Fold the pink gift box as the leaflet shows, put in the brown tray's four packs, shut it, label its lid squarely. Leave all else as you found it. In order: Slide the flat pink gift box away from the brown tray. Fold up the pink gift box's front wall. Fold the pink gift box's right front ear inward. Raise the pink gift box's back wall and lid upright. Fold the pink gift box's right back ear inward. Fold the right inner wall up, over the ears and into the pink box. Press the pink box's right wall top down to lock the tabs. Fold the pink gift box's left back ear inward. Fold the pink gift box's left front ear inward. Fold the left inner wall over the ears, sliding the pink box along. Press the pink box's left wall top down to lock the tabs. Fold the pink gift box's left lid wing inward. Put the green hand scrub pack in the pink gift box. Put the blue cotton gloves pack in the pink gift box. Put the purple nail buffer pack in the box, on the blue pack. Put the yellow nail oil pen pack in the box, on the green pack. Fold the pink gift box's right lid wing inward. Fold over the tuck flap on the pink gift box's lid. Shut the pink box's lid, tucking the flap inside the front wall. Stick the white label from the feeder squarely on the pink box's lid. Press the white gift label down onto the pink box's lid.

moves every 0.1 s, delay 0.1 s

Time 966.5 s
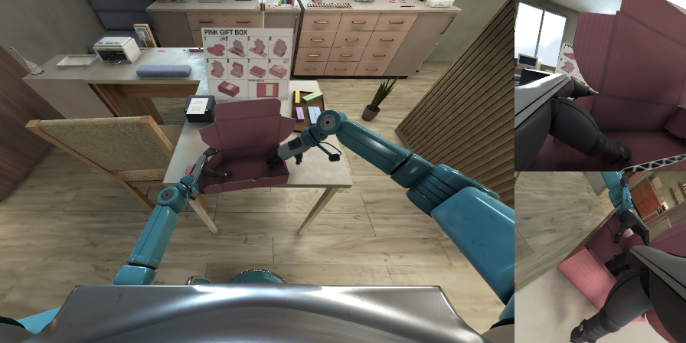C556 R524630343497598517401500485089t515495624i521599625m504598625e590577285 L469631345584538539521544413085t522497625i521396625m504397625e427612237 E500556

Ri500498501 Li501498498
Rt502512500i500501500m500488500 Lt471503496i500498498
Rt504525501m499482500 Li500498498
Rt504533501m500502500 Lt470503496i500498498
Rt504535496i500492501 Lt470503495i500498498
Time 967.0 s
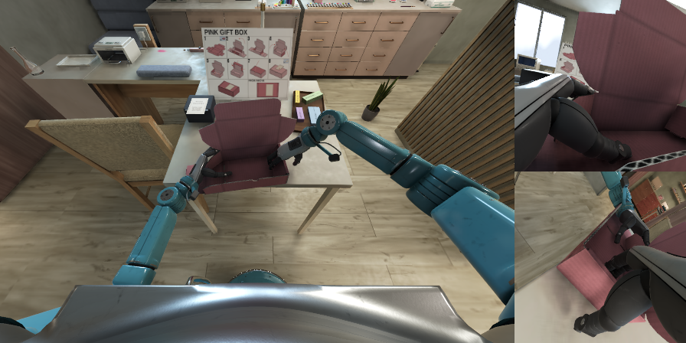C556 R524630343497598517401500484068t517511625i521600626m504589626e590577285 L469631345584538539520544413085t523496625i522395624m504397625e427612237 E500556

Rt504536490i501479502m500502499 Li500498498
Rt505534487i502480502m500482500 Lt469503495i500498498
Rt504529486i503479500 Li500498498
R500501501t504528483i503479499
Rt503528480i502479498 Lt468502495i500498498
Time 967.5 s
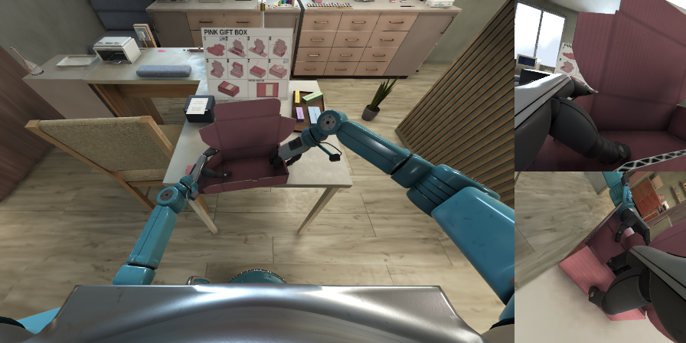C556 R524630343497598517401500485018t522550618i524584627m504583626e590577285 L469631345584538539520544413086t522496625i521394624m504397625e426612236 E500556

Rt502529479i501479497m500495499
Rt501527480 Li501498498
Ri499483498m500496499 Lt468502495i501498498
Lt467502495
hold
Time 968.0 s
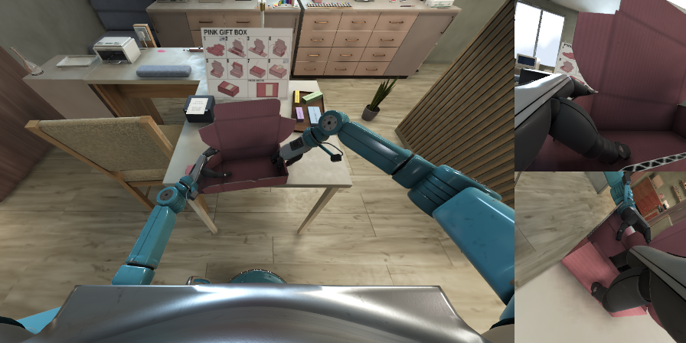C556 R526630343498598517401500485005t523556616i527575627m504577625e591577285 L468631345584538539520544412086t522496625i521394624m504397625e426612237 E500556

hold
Lt467503494i501499498
hold
hold
Li500502502
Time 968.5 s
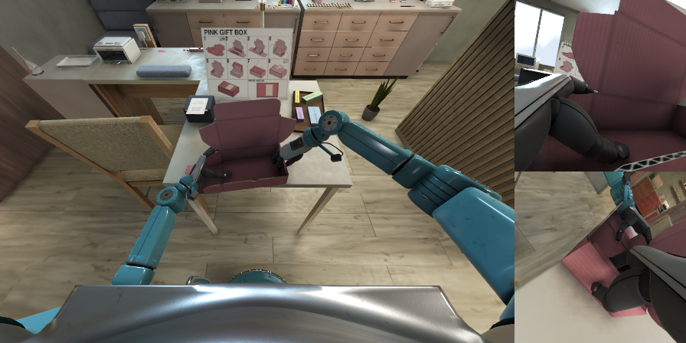C556 R526630343498598517401500485004t522556616i527575627m504577625e591577285 L469631345584539538520544412085t521495625i522393623m504397625e426612237 E500556

Li499504503
hold
Li499506502
Li499506502
Li499506502
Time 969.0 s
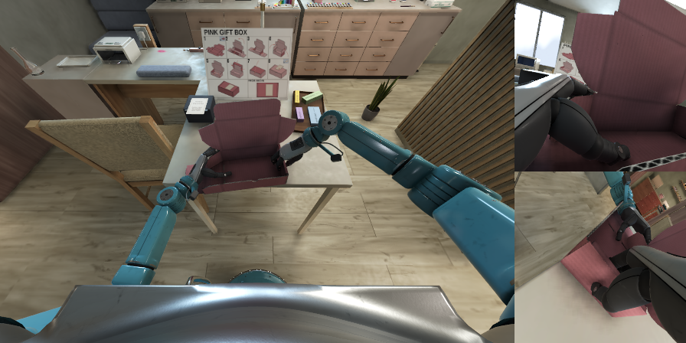C556 R526630343498598517401500485004t522556616i527575627m504577625e591577285 L469631345584538539520544413085t521496625i521395624m504397625e426612237 E500556

Li500506502
Li500507502
hold
Li500506502
hold
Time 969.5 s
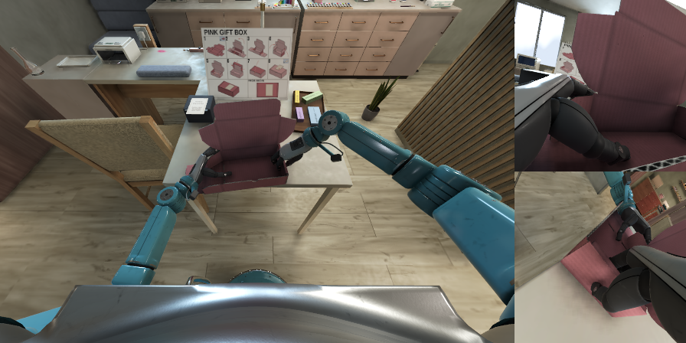C556 R526630343498598517401500485004t522556616i527575627m504577625e591577285 L469630345584538539520544412084t521497625i521398625m504397625e426612237 E500556

hold
Lt469502495
Lt470502495i500506502
hold
Li500506502
R492499498500501500500 L500514500502500504500i500507502
R492499495500502500500 L501514500502502504500t470502495e502501503
R493499491499504500500 L502514500503504504500e498499507
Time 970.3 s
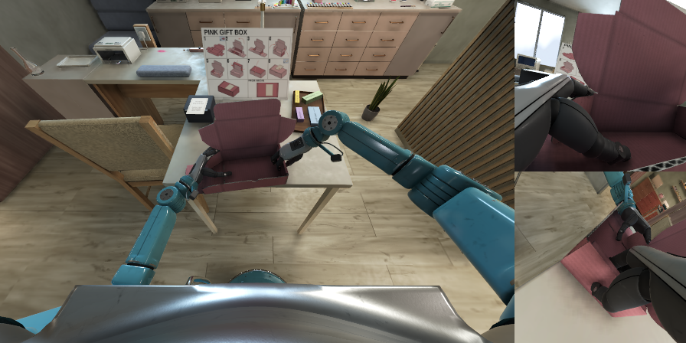C556 R526630343498598518401500486004t522556616i527575627m504577625e591577285 L469630345584538538520544412085t521497625i521397625m504397625e426612237 E500556

R494499488499506501500 L503514501503507504500e498498511
R494499487500507501500 L503514501503507504500i500506501e500498512
R494499489500506501500 L503514501502506504500t469501495e503500509
R494499493499504500500 L503514501e506501506
R494499496 L502514501503501503500t468502495i500502501e508501503
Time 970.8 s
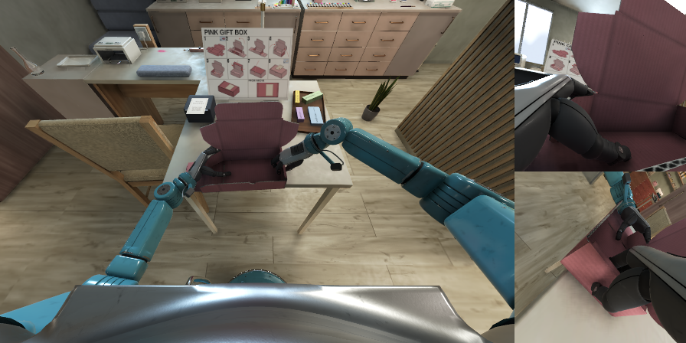C556 R526630338500598518400500496004t522557616i528575627m504577625e596578280 L469630345587539529511544411083t521497625i521401626m504397625e421611242 E500556

Lt468502494i500500501e509502501
Li500501500
Li500503501
hold
hold
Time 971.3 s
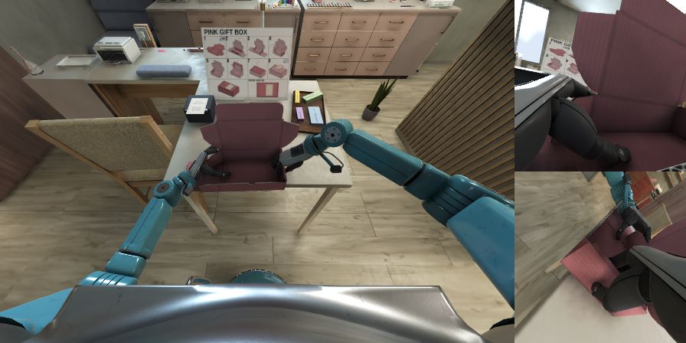C556 R526630337500599517400501498004t522557616i527575627m504577625e597578280 L469630346588538528510544411086t521498624i521399626m504397625e420610243 E500556

hold
Li501502501
hold
Lt469501495i501502500
Lt470501495
Lt471501495
Lt472501496
Lt472501496i500502500
Lt473501497i500502500
Lt473502496i500501499
R495499501t501513491i499493499 Li500500499
R497500501t500501499i500499500m500499500 Lt471501496i500498499
R498500501500500500500t500499500i500501500m500501500 Lt471501496i500498498
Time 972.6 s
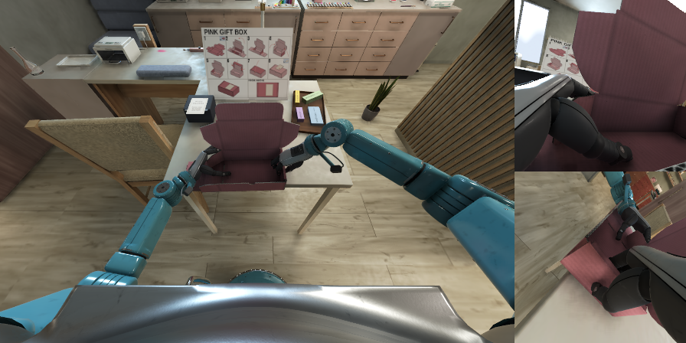C556 R526630337500599517400501497005t522556616i527575627m504577625e597578280 L469630346588538528509544411086t523498625i521399626m504397625e420610243 E500556

R499500501t500499500i500502500m500502500 Li500497498
R499493501498501501500t500499500i500502500m500503500 L503513499t470502496i500497498
R496481501495501503500t500499499i500503499m500504500 Li501496498
R494471501492502505500t497483504i498502499m500507500 Lt469502495i501496498
R496469500491501505500t494471506i496498499m500504500 Li501496498
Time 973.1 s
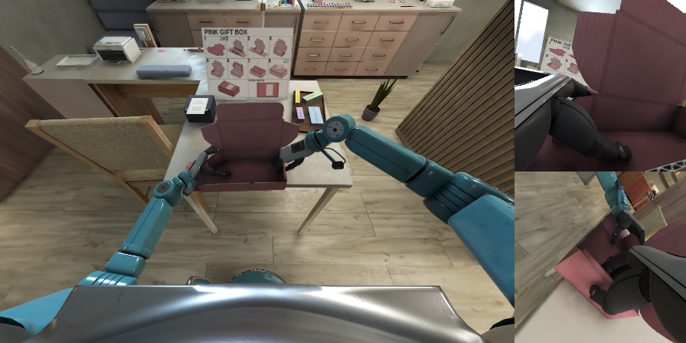C556 R525625336498599513400498499015t522550618i527578627m504581625e597577281 L469630346588538528509544411086t522497625i521396625m504397625e420610243 E500556

R502474501491501505500t493467505i495496499m500501500 Li501496498
R511486502492500505500t496482503i496495499m500497500 Lt468502495i501496498
R514499503494500504500t498495501m500496500 Li501496498
R509509502m500496500 Lt467501495i501496498
R503513502i499499500m500496500 Lt467502494i501496497
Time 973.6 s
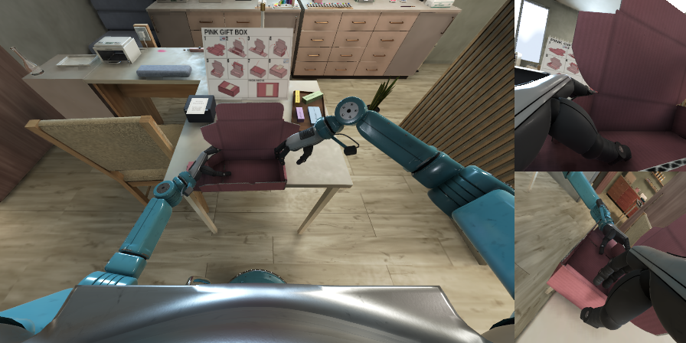C556 R528616336490599500401490500042t515520624i522574626m504581625e598574282 L469630346588538528509544410086t522497625i521394624m504397625e420610243 E500556

R500512502m500496500 Li501496497
R501512502i500499500m500495500 Li501497498
Ri500499500m500495500 Li501497498
Li501497498
Rm500496500 Li501498498
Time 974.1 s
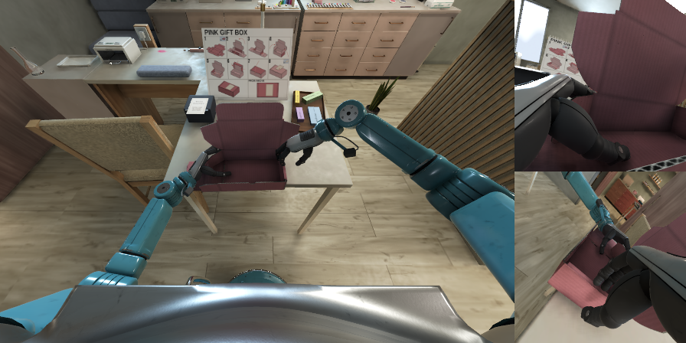C556 R527618336488599500401488500037t515521624i522572625m504575625e598575282 L470630346588538528509543410086t521496625i521393624m504397625e421610243 E500556

Ri499500501 Li501498498
Rm500496500 Lt469503494i501498498
Ri499501501m500496500 Lt470503495i501498498
R502509502t500496500i499506501m499500500 Lt469503494i501498498
R502503502t500490500i499513501m500507500 Lt470503494i501498498
R499496503499502497500t500485500i499521500m500514500 Lt471504495i501498498
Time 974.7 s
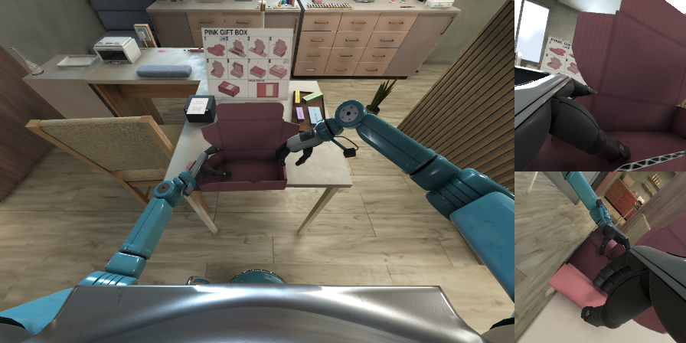C556 R527618336487599500401487500037t515521624i521571625m504574625e598575282 L470630346588538528509543410086t521496626i521394624m504397625e421610243 E500556

R486490505499506496500i499522499m500515500 Lt472504495i502498498
R472487506500511496500i500507499m500508500 Lt472503495i501497498
R461491506499515495500t500497500i501498500m500502500 Li501497498
R456497506499517494500m500499500 Lt474504496i501497498
R459504505499515495500i501497500 Li501497498
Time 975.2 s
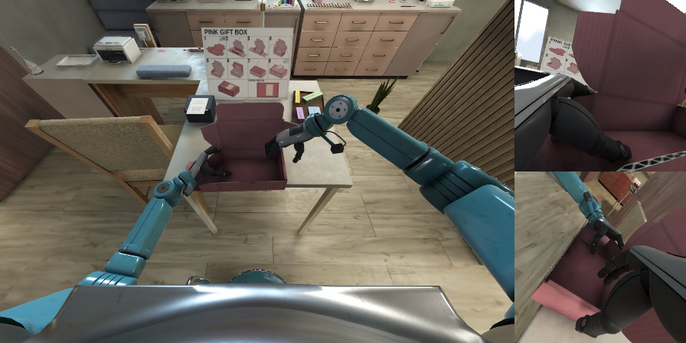C556 R518613337494600500401494514069t515506624i520591625m504590626e593574286 L469630346588538528509544410086t522497625i522394624m504397625e420610243 E500556

R467510504500513496500 Li501497498
R477517504500509497500 Lt475504497i500497498
R486523503500506498500e487506501 Lt476504497i500497498
R494530502m500499500e493508497 Li500497498
R498532501 Lt477505497i500497498
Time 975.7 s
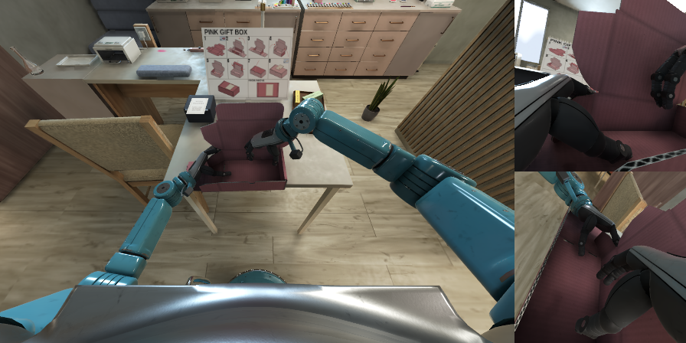C556 R503619339502600500406501534068t515505624i521588625m504589626e582576290 L469631346588539528509544411086t524497625i522394624m504397625e421610243 E500556

R500530501 Lt476504497i500497498
R501526501 Li500497498
R501521501 Lt475504497i500497498
R500517501 Li499497498
R500513502 Li499497498
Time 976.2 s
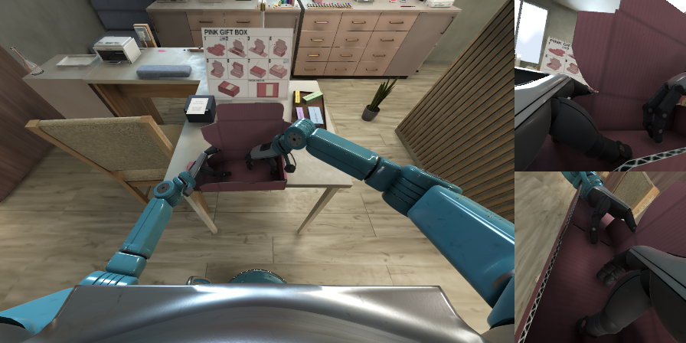C556 R502633339501600500406501534068t515505624i521588625m504588625e580581287 L469631346588539528509544411087t524497625i522394624m504397625e421610243 E500556

R502515501 Lt475504497i500497498
Rm500503501 Lt475504497i501497498
Rm500505501 Li501497498
Ri499503501 Li501498498
Rt500502500m500506501 Lt474504497i501498498
Rm500507501 Li501498498
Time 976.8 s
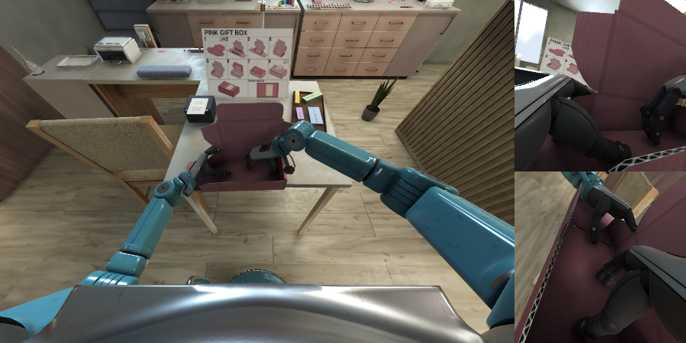C556 R501633340500600501406499534067t515504624i522586625m504586625e579581288 L469631346588539528509544411086t523496625i521393624m504397625e421610243 E500556

Ri499504500 Li501498498
Li501498498
Ri499505500 L503512501502499503500t473504496i501499498m500501500
L501511501498500504500t473506496i501496498m500498500
Rt500502501 L498509501493501506500i500497498
L494505502487504507500i499502501
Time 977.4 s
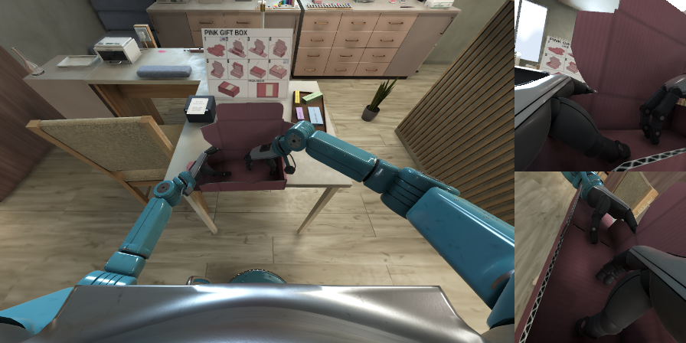C556 R501633340499600501406499534068t515505624i522587626m504589625e579581288 L469631346588540526508542410085t522495625i522392623m504397625e419610244 E500556

Ri498505499 L488502502483506508500i499505503
L482500501483507510500
Rt500503500i499502500m499500500 L478500499485509511500
Rt500508500i501495501m499498501 L474500497490511513500t487506496
Rt500514499i501490500m499497500 L470501497495514514500t494507497
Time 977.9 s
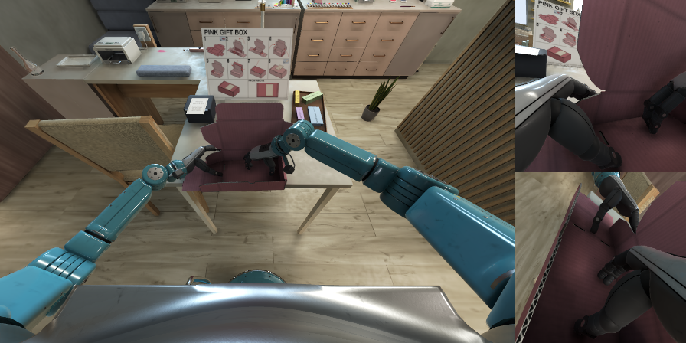C556 R501633339500600501406500534070t516504625i520591625m505588625e579581288 L464630344583555504494516401088t506498624i521395624m504395625e399598252 E500556

Rt500518499i501488500m500495500 L469501496500516514500t499505498
L470500495503518515500t502503500
Rt500510500i500492500m500498500 L476498494505521517500t504501501
Rt500505500i500495500m500501500 L483497494507524518500t508504502
Rt500501500i500496500 L491497495509526519500t509505501
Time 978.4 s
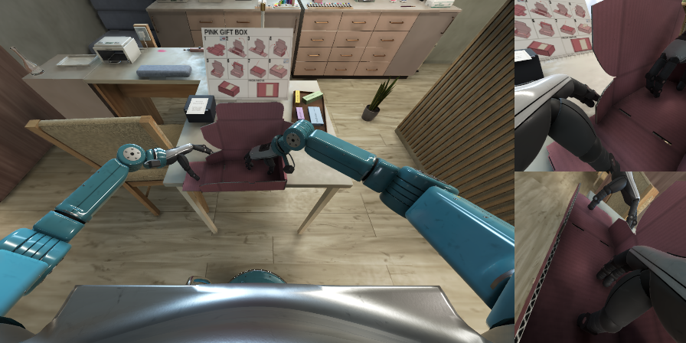C556 R501633339500600501406500535059t516512624i521587625m504584625e579581287 L449630340563575482463510408094t504504622i521395624m504395625e391589259 E500556

R504515498499500499500t500499500i500497500m500503500 L497497495511527520500t509505500
Rt500498501i500498501m500503501 L503497495514528520500
Rt500497501 L507497496516528519500t503502500i500501501
Ri500499501 L512497497518528518500i501502501
Rt500496500 L516498497520527516500
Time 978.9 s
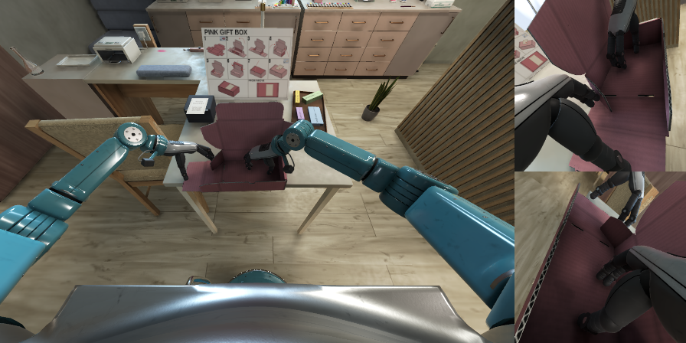C556 R501633339500600500406500535060t515511624i521587626m504586625e579581287 L446629337523596481421506439096t515511623i520394624m504395625e391583267 E500556

Ri500501500 L522499495522525514500
L527500494522523511500
Rm500502500 L528501500516516507500
Rt500496500 L526503509509508504500i500499500
L520502512504503501500
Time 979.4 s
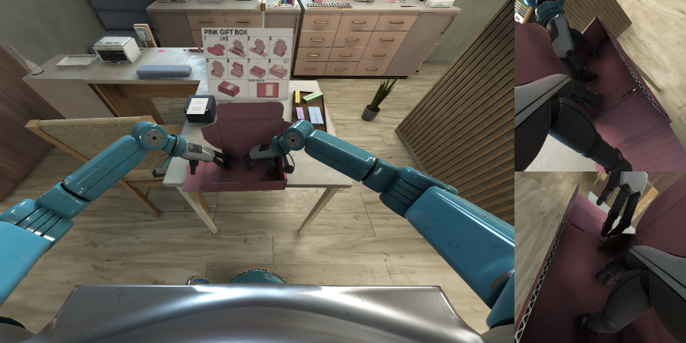C556 R501633340500600501406499535060t515511624i521587626m504586625e579581287 L457628336498599513403501477096t515511623i521397625m504396626e393583270 E500556

L513499508m500499499
L501489495500500497500
L492478484500500495500
L489476480501500495500m500499500
L492481484500500496500
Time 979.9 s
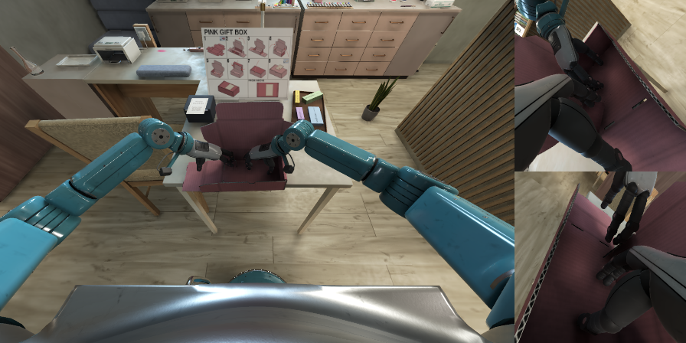C556 R501633339500600501406499535061t516511624i521587626m504586625e579581287 L461624336500599517402504480096t515511623i521397625m504396625e393583270 E500556

L496490491
hold
hold
L500501502500500500500
hold
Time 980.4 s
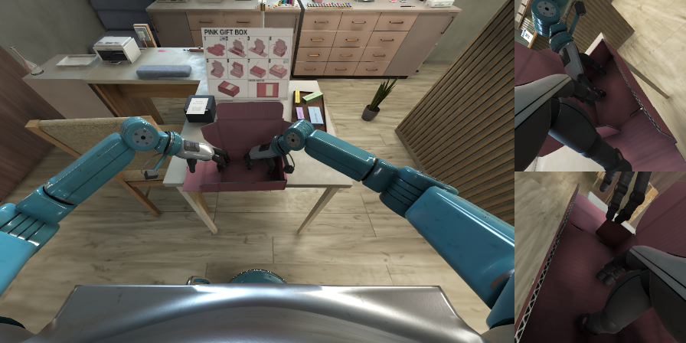C556 R501633339499600501406499535061t516511624i521587626m504587625e579581287 L459618331504598518402507480096t515511623i521397625m504395625e389581266 E500556

Lm500501500
Li500499500
L496500496t500495501i500505500m500507500
L489499489500500498500t500489501i500510500m500512500
L481498479501500496500t500487501i500512500m500513501e475489475
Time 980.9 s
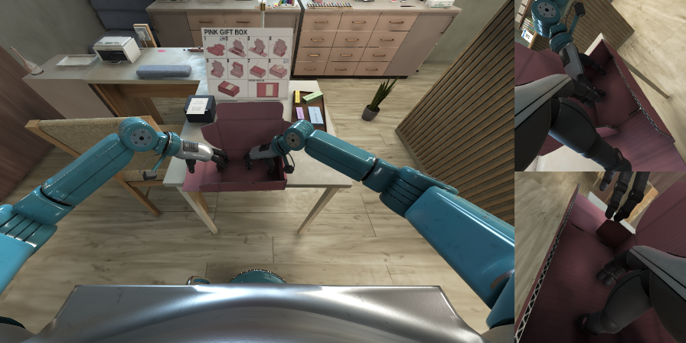C556 R501633339499600501406499535061t516511624i521587626m504587625e579581287 L458618330504598518402507480093t515508624i521401626m504399625e388581266 E500556

L473497470501500495500t500489500i500511500m500513500
L471499465501500495500t500490500i500510500m500511500
L475503465503499495500t500496500i500504500m500505500
L487514468506499497500t500497500i500503500m500503500
L500526473510498500500t500497500
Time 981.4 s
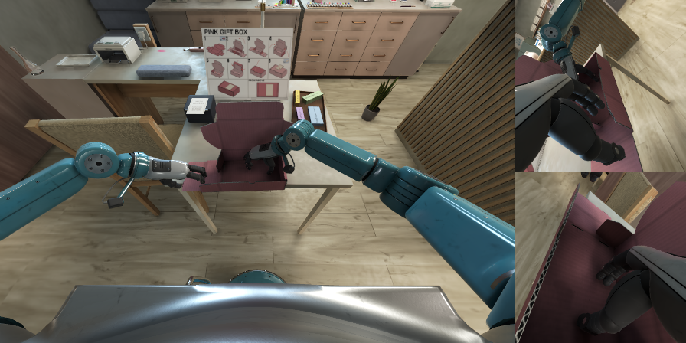C556 R501633339499600501406499535061t516511624i521587626m504587625e579581287 L445617314512597523404517480062t515493625i521415626m504416625e373571248 E500556

L508530485511498502500
L510528500510499502500t500499500i500502500m500501500
L508519516t500491499i500507499m500504499
L506509528498500500500t500498500i500501500m500501500
L508501533492501499500t500501500i500498500m500499500
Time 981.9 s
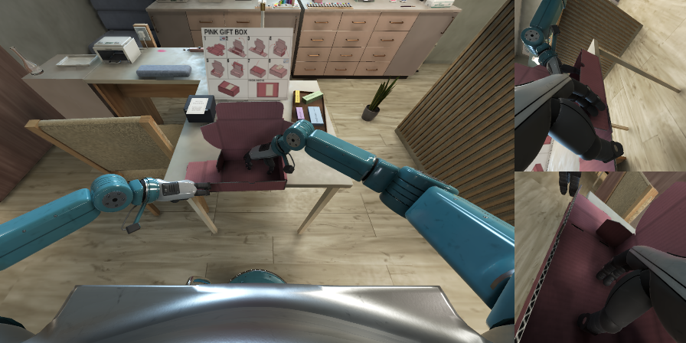C556 R501633339500600501406499535061t515511624i521587626m504587625e579581287 L449629312509593536404518480052t515487624i521421625m505419625e373574240 E500556

L513498532490501498500
L520496528489502498500t500502500m499497501
L526496522489502498500
L529498513492501498500m499497500
L529499503m500499500
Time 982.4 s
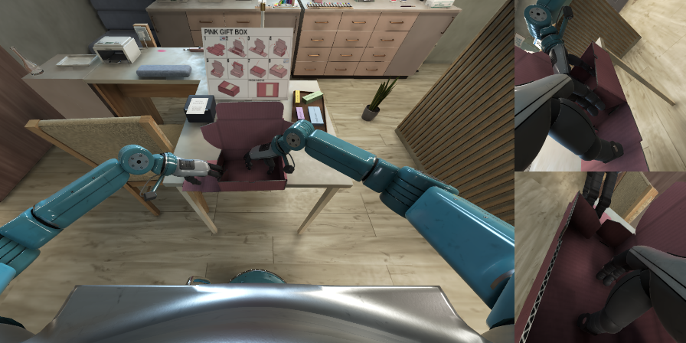C556 R501633339499600501406499535061t516511624i521587625m504587625e579581287 L458628325514597519404518480057t515489625i521418625m504417626e384583256 E500556

L524499497500500500500m500501500
L517499495502500501500m500501500
L507489496
L498473498i500499500
L493466501i500499500
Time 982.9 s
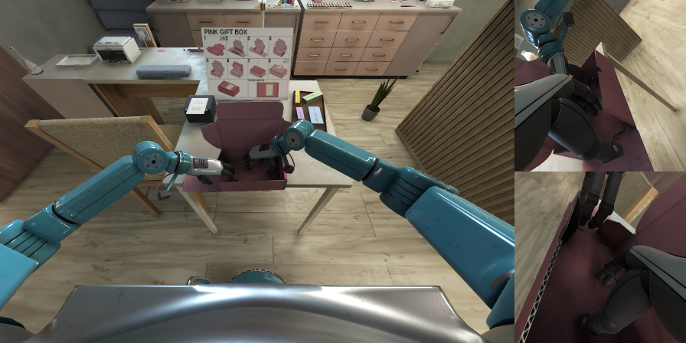C556 R501633339499600501406499535061t516511624i521587625m504587625e579581287 L467624324513597520404517480057t515489625i521417625m504417626e389586260 E500556

L493470502i500499500
L495482501500500500500
hold
L499499501
Li500501500
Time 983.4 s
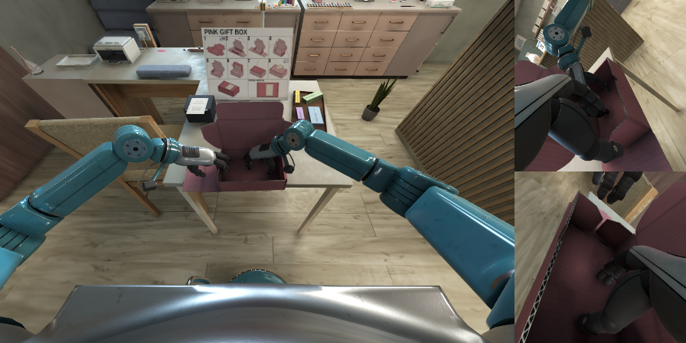C556 R501633339499600501406499535061t516511624i521587625m504587625e579581287 L464613324513597520404517480058t515489625i521417625m504417626e385581261 E500556

hold
hold
hold
L490501498503501499500
L477501493506503498500
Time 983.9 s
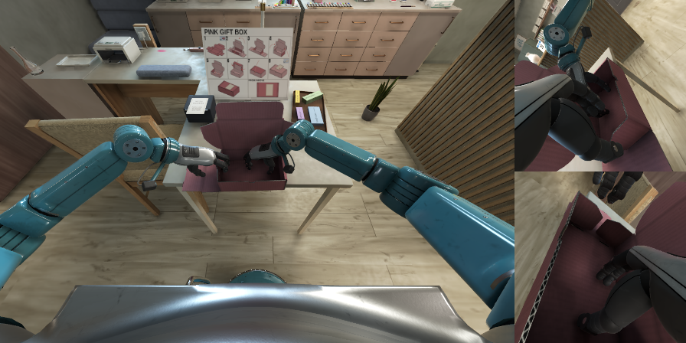C556 R501633339499600501406499535061t516511624i521587626m504587625e579581287 L464613324514597520404518480057t515489625i521417625m504417626e385581261 E500556

L462502487510504496500
L454504483514505495500
L455510480517504496500
L461517480519502498500
L470524481520500499500e485475463
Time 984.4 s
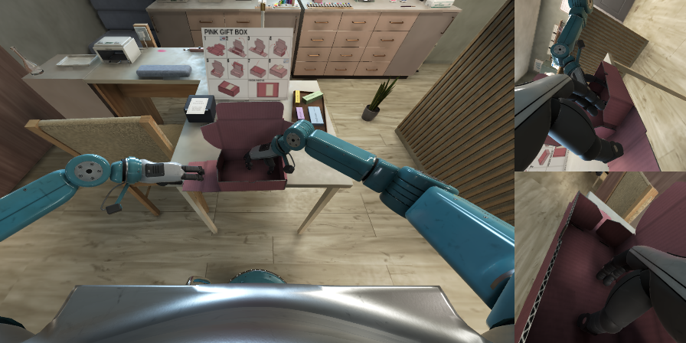C556 R501633339499600501406499535061t516511624i521587626m504587625e579581287 L444615316522589541404527492057t515489625i521417625m504417626e371570242 E500556

L477528482519499501500
L481531484519498501500
L482535485519497502500
L482540487520496503500
L487540496517495504500
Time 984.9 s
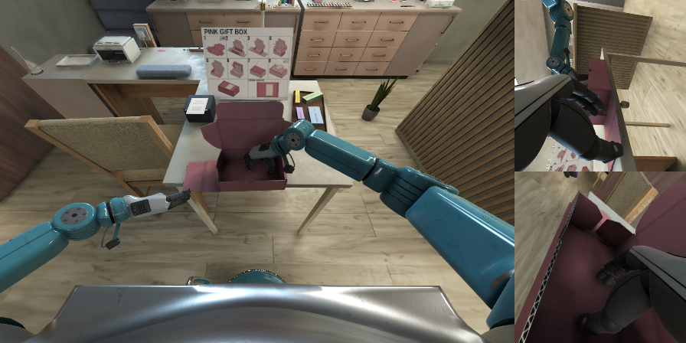C556 R501633339499600501406499535061t516511624i521587626m504587625e579581287 L433630308519569570404528499057t515489625i521417625m504417626e371572220 E500556

L493537506512495503500e538541481
L498531516508497503500e527530502
L501525521505498502500
L502516524
L503508523500499500500
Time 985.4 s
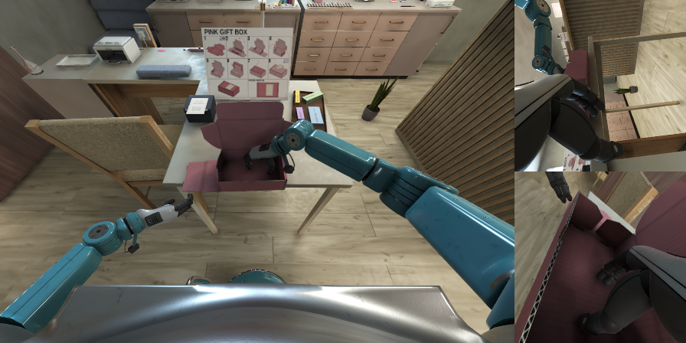C556 R501633339499600501406499535061t515511624i521587625m504587625e579581287 L430645314512556582403525497057t515489625i521417625m504417626e389593211 E500556

L501492515500500498500
L500477506500500496500
L501469502500500495500e485486499
L504469502499500495500
L508470503499501494500
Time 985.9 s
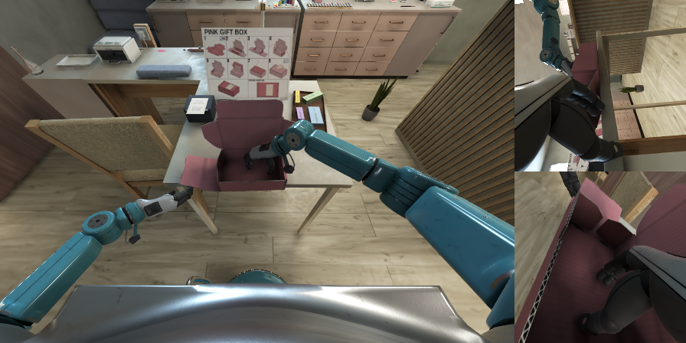C556 R501633339499600501406499535061t516511624i521587625m504587625e579581287 L431637319515555582405530497057t515489625i521417625m504417626e388593216 E500556

L511471503499501492500
L515473504497502489500
L518476504495503488500
L521478506491504488500m500499499
L522480508488505488500e487489525
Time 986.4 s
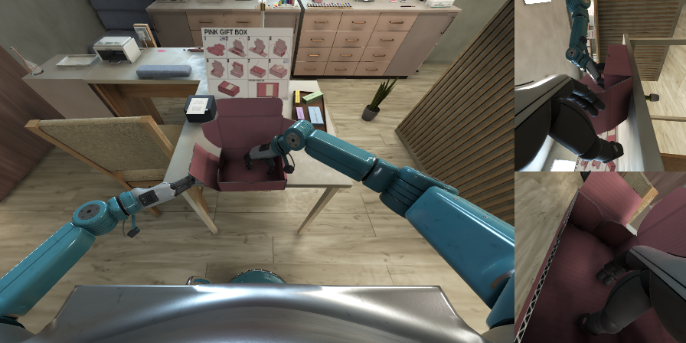C556 R501633339499600501406499535061t516511624i521587625m504587625e579581287 L438623320527556578411545498057t515489625i521417625m504418625e383589218 E500556

L523481513484508489500
L523483516480511492500
L523485519478514496500
L523487521478514499500m499499501
L522489521479514502500
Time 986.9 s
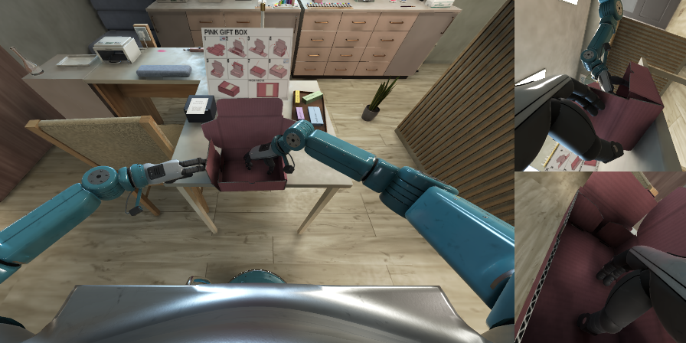C556 R501633339499600501406499535061t516511624i521587625m504587625e579581287 L451614326547572550417556497057t515489625i521418625m504417625e377581238 E500556

L521492521481512504500i500499500m500499501
L518495519486509505500
L514498516490506506500i500498500m501501500
L511502512494504507500
L511506508496502507500i500497500
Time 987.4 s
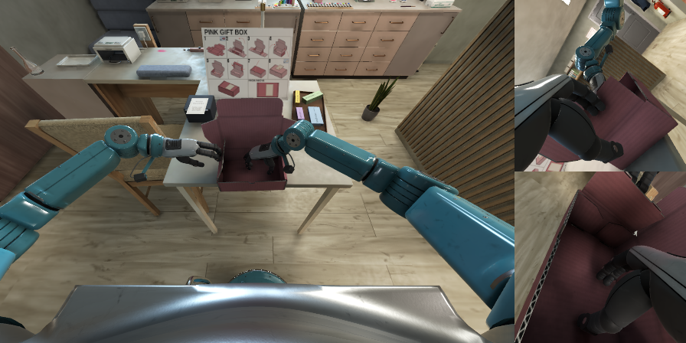C556 R501633340500600501406499535061t516511624i521587625m504587625e579581287 L460612333547586520413548497057t515489625i521419625m504417626e384579262 E500556

L510510505498500509500
L508512503500500511500i500497501
L505513502500500513500
L503514501499500513500
L502513501499500512500i500502500
